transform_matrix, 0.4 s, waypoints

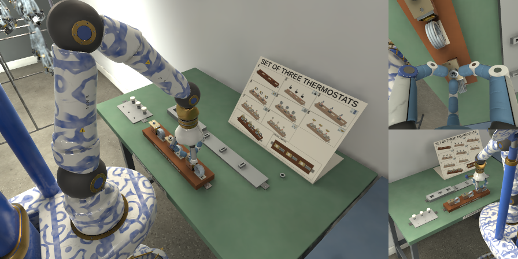R 379 66 916, 0 0 -100, 74 -67 0, 22, tips 0 -19 132, 17 9 132, -16 10 132. Base. Camera 124 -490 1559, 34 68 -65, 89 -46 -2
matrix: 0.671 0.741 0.003 0.379 0.741 -0.671 0.001 0.066 0.003 0.002 -1.000 0.916; gripper: 0.022; thumb: 0.000 -0.019 0.132; index: 0.017 0.009 0.132; middle: -0.016 0.010 0.132
base: 0.000 0.000 0.000

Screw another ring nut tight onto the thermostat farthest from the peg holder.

matrix: -0.108 0.994 0.002 0.379 0.994 0.108 0.002 0.066 0.002 0.002 -1.000 0.916; thumb: 0.000 -0.018 0.132; index: 0.016 0.008 0.132
